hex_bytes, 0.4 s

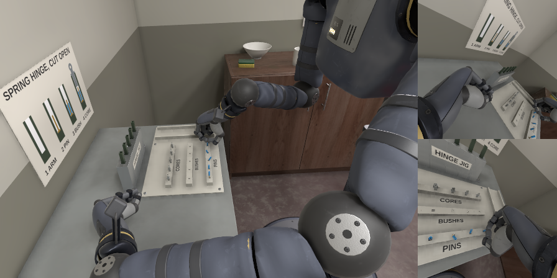R -19 485 655, -3 100 -1, -84 -2 54, 0, tips 17 40 102, 20 52 103, 7 45 63, -10 43 56, -22 42 51. L -182 430 395, 31 34 89, 94 0 -33, 0, tips 14 -39 123, 21 -48 125, 4 -49 125, -12 -51 122, -28 -53 110. Base. Camera 499, -2 58 81, 100 3 0

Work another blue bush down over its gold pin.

80D7F7801800800800FFF800800800800800800800800800800800800800800800800800800800800800FFF8008008008077F3800800800800800800800800800800800800800
